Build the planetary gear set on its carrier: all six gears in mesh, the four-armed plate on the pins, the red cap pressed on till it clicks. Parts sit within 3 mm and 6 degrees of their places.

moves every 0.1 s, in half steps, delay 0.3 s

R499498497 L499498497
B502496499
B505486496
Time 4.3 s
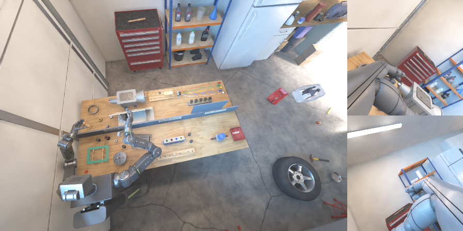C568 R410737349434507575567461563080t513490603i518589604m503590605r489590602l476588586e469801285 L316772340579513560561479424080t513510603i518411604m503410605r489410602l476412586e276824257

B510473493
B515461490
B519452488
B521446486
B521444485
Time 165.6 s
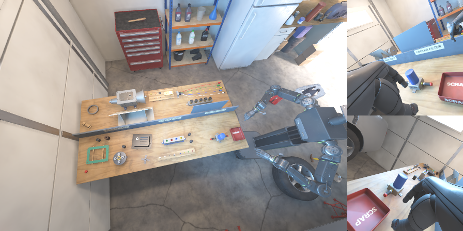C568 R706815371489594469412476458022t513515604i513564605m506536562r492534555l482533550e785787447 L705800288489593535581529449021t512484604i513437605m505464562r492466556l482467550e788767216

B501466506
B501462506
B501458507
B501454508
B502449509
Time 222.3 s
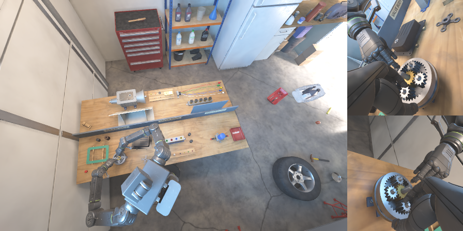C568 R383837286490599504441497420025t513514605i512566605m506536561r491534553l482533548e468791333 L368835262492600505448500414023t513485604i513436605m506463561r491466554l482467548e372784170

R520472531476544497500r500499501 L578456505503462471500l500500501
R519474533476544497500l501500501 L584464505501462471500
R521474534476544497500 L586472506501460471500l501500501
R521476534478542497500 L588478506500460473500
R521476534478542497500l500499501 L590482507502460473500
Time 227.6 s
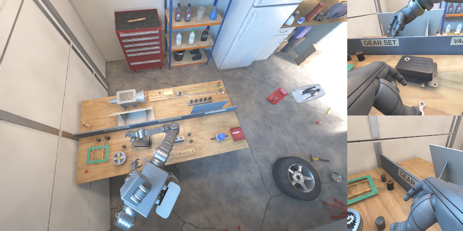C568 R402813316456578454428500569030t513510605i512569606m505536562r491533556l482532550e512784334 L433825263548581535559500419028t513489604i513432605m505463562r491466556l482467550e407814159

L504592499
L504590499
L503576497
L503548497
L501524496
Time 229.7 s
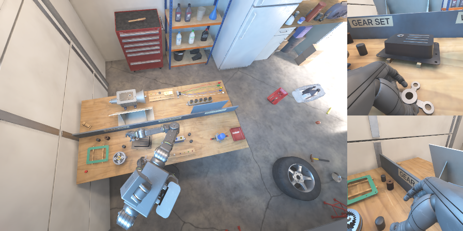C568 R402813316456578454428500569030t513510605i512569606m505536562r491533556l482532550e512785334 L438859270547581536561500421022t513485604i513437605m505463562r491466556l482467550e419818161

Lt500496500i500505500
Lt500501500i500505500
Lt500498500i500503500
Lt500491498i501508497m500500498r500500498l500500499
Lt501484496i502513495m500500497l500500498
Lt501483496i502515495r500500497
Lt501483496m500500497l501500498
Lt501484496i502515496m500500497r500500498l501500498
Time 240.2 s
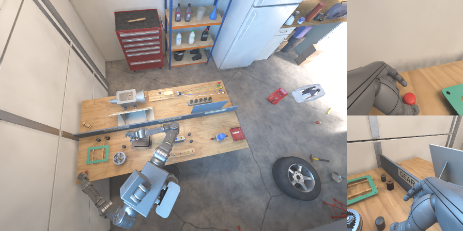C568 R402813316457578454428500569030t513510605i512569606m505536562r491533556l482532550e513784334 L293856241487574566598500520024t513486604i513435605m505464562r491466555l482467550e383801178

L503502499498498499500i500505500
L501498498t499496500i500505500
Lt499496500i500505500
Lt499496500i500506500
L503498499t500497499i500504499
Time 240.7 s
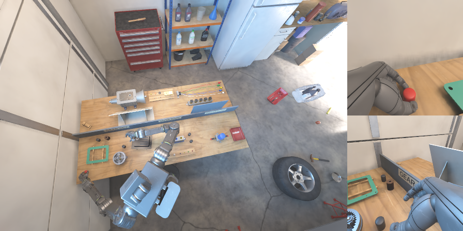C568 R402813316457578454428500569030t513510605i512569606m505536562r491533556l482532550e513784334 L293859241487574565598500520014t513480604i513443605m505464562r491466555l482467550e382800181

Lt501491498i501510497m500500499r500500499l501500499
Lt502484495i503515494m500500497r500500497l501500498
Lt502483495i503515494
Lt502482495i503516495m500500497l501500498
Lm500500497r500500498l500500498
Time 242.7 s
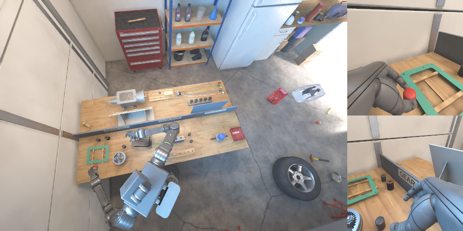C568 R402813316457578454428500569030t513510605i512569606m505536562r491533556l482532550e513784334 L327839254501575566600500498009t514477605i514447606m505462553r492465547l481465543e394807162

L623472548501526498500
L621474548501526498500
L617474547503524499500
L607480541502522501500
L586490533500518500500
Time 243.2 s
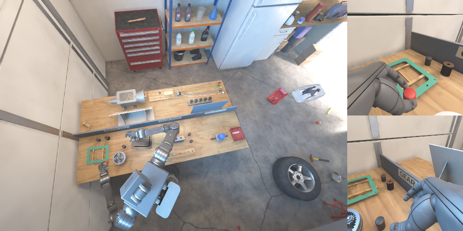C568 R402813316457578454428500569030t513510605i512569606m505536562r491533556l482532550e513784334 L353833264512575565598500481009t514477605i514447606m505462553r492465547l481465543e399810161

L560496523500512500500
L534500513
hold
hold
hold
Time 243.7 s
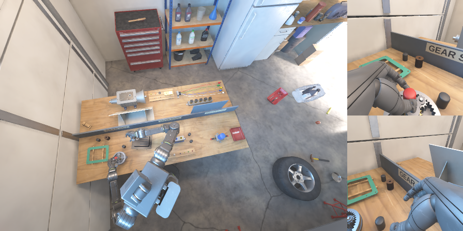C568 R402813316456578454428500569030t513510605i512569606m505536562r491533556l482532550e512784334 L373830272521575563595500467009t514477605i514447606m505462553r492465547l481465543e404814165

hold
hold
hold
L499500496
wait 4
L501502496e493494496
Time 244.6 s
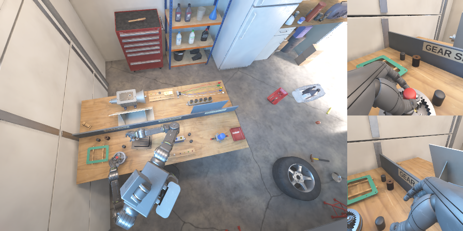C568 R402813316456578454428500569030t513510605i512569606m505536562r491533556l482532550e512784334 L375830273522575563594500466009t514477605i514447606m505462553r492465547l481465543e404814165

L501506496e495496494
L499510496
L501514496
L501514496
L503514497
L501512498
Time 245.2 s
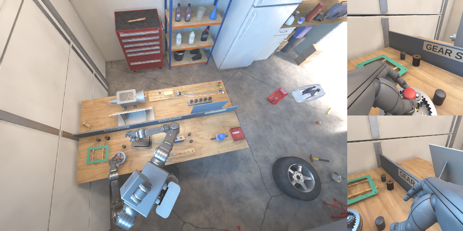C568 R402813316456578454428500569030t513510605i512569606m505536562r491533556l482532550e512784334 L375831272522575563594500466009t514477605i514447606m505462553r492465547l481465543e404813164

L501512498
L501512498
L501514498
L501514498
L501512496
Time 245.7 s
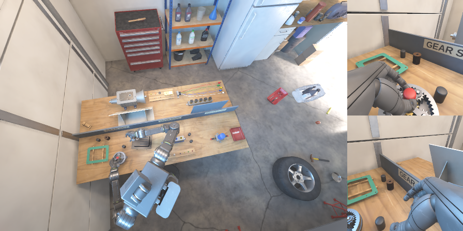C568 R402813316456578454428500569030t513510605i512569606m505536562r491533556l482532550e512784334 L375834272522575563594500466009t514477605i514447606m505462553r492465547l481465543e405814164

L501508496
hold
hold
Lt501487497i501513496r500499500
L501500498t500496499i500504499
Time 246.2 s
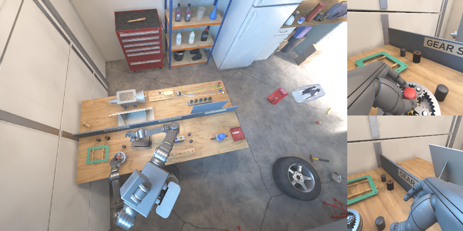C568 R402813316456578454428500569030t513510605i512569606m505536562r491533556l482532550e512784334 L375837272522575563594500466009t515477605i514447606m505462553r492465547l481465543e406814164

Lt500501500i500499500r500501500
Li500499500r500501500
Lt499502500i500498500
Lt499502500i500498500
Lt499505500i500493500m500500501r500500501l500500501
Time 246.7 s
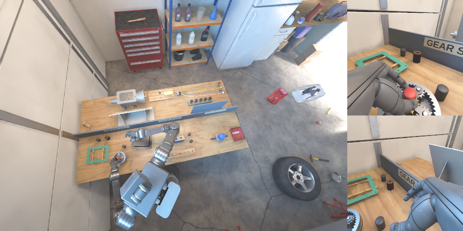C568 R402813316456578454428500569030t513510605i512569606m505536562r491533556l482532550e512784334 L375837272522575563594500466012t515479605i514445606m505462553r492465547l481465543e406814164

Lt499504500i500495500m500501505l500500502
Lt499501500i499497500m500501506r500501505l500501503
Lm500501506r500501504l500501503
L503496499t499499500m500500505
L503492499r500500502l501502503
L501488498r500500504l501501503
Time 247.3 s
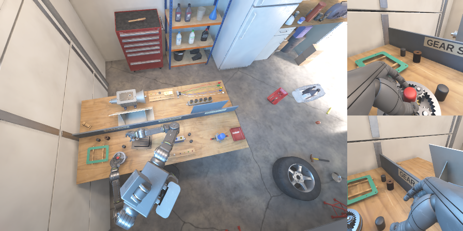C568 R402813316456578454428500569030t513510605i512569606m505536562r491533556l482532550e512784334 L375837272522575563594500466019t514483605i514439606m505463557r492466549l481465545e406814164

L500486500r500500502l500500501
L500484500r500500502l500500502
L500484500
L500484500t500494500i500507500r500500501
L500486500
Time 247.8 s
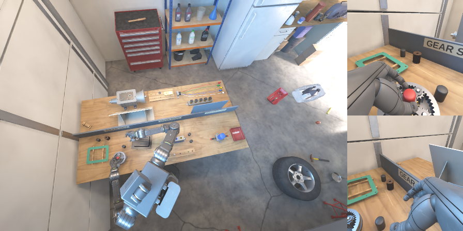C568 R402813316456578454428500569030t513510605i512569606m505536562r491533556l482532550e512784334 L375836272522575563594500466018t513482605i513439606m505464562r492466554l482467549e405814164

L500488500t500494500i500508500
Lt500495500i501508500
Lt500496500i501507500
Lt499495500i500505499
Lt500495500
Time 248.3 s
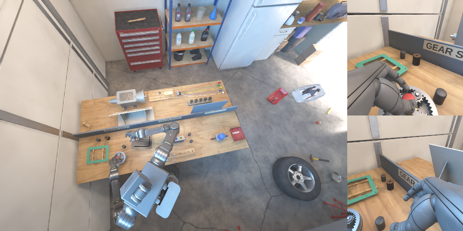C568 R402813316456578454428500569030t513510605i512569606m505536562r491533556l482532550e512784334 L374833273522575563594500466009t513477605i513446606m505463562r492466555l482467550e404814165

Lt500497499i500504499
L501502496t500493497i501508497m500500499r500500499l501500499
L501506496t500498500i500499500m500500501r499500500l501500500
L501510496r500500501
L501512498i499496501m500500501r500500501
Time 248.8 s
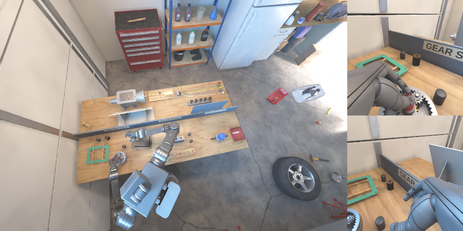C568 R402813316456578454428500569030t513510605i512569606m505536562r491533556l482532550e512784334 L374832273522575563594500466000t513470605i514453605m505463562r492466555l482467550e404814165

L501516498
L502518501t497502500
L502522501
L502524501t494503500
L502528501t493503501
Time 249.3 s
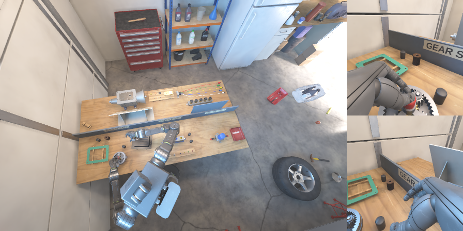C568 R402812316456578454428500569030t513510605i512569606m505536562r491533556l482532550e512784334 L374833273522574563594500466000t516467604i513453605m505463563r492466556l482467550e405814164

L502532501t495498500i501504499m500500499r500500499
L497500501500500500500t496495499i501507498m500500498r500500498l500500498
L501498503498500499500t494495498i501509497m500500497r500500497
Lt494495498i501510497l500500498
Lt496494497i502510496m500500497r500500498l500500498
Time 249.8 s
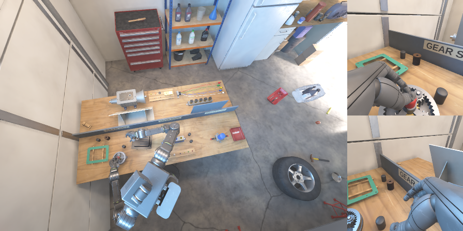C568 R402812316456578455428500569030t513510605i512569606m505536562r491533556l482532550e512785334 L374834272522574564594501466000t519465603i514452605m505463563r492466556l483467550e405814164

hold
Lt497495498m500500497r500500498l501500498
Lt496500500i500505498
L506486500498500499500t496503501i499502499
L505462497t496515503i499490501m500500502r500500501l500500501
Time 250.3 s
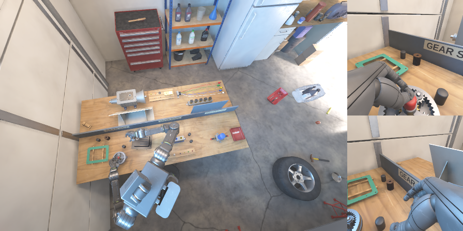C568 R402813316457578454428500569030t513510605i512569606m505536562r491533556l482532550e512784334 L374834273522574563594501466000t517463602i514454605m505463559r492466552l482467547e405814164

L501434490t497525502i499479501m500499503r500500502
L493412475t499526501i499476501m500499503l500499503
L487402460m500500502r500500502e459470477
L484396449m500501503r500500502l500500502
L482398442
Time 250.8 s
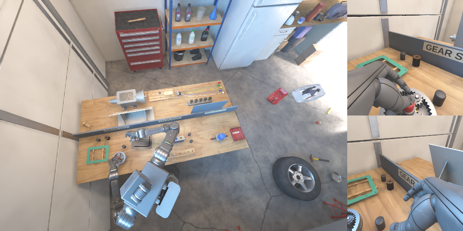C568 R402813316456578454428500569030t513510605i512569606m505536562r491533556l482532550e513784334 L374829273522575563594500466007t513474605i513446606m505463559r492467552l482467547e404814165

L481402438r500500501
L483414440r500500501l500500501
L485428445
L489452461
L494472477
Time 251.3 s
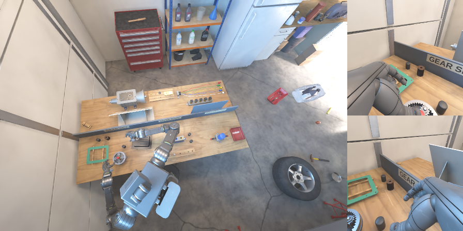C568 R402813316456578454428500569030t513510605i512569606m505536562r491533556l482532550e513784334 L371809263522575563594500467033t513492604i513429606m505464562r492467555l482467549e396807159

hold
hold
hold
hold
hold
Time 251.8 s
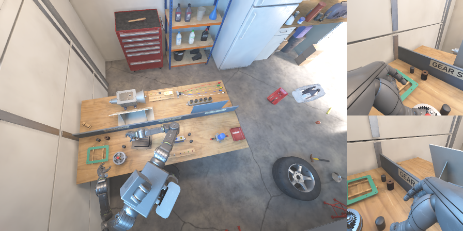C568 R402813316457578454428500569030t513510605i512569606m505536562r491533556l482532550e513784334 L368799256522575563594500466033t513493604i513429606m505464562r492467555l482467550e392802153

hold
hold
hold
hold
hold
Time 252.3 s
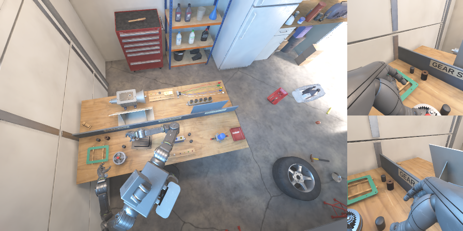C568 R402813316456578454428500569030t513510605i512569606m505536562r491533556l482532550e513784334 L368799256522575563594500466033t513493604i513429606m505464562r492467555l482467550e392802153

hold
hold
hold
hold
hold
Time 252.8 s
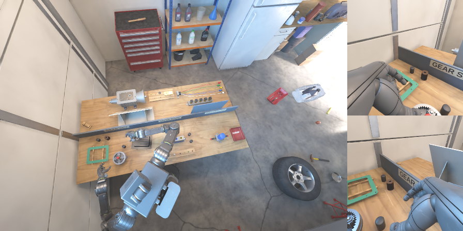C568 R402813316456578454428500569030t513510605i512569606m505536562r491533556l482532550e513784334 L368799256522575563594500466033t513493604i513429606m505464562r492467555l482467550e392802153

done
